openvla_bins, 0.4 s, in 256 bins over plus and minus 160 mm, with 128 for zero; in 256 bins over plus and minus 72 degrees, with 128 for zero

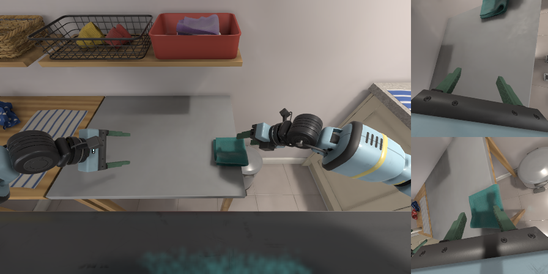R 155 9 595, -50 11 86, 83 33 44, 62. L -263 38 520, 48 3 88, 1 100 -4, 80. Base. Head 0 52. Camera 583, 0 -62 -79

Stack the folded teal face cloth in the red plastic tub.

154 136 136 128 117 137 155 128 128 128 128 128 128 186 128 128 128 128 128
